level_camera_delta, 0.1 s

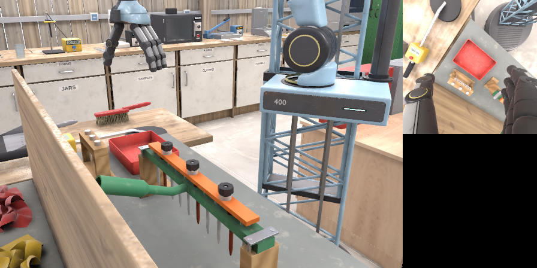R -214 186 1109, 0 100 0, 92 0 -40, 152, tips 0 -92 176, 30 90 178, 0 90 178, -30 90 178. Camera 495, 0 36 93, 100 1 0

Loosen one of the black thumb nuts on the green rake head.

hold
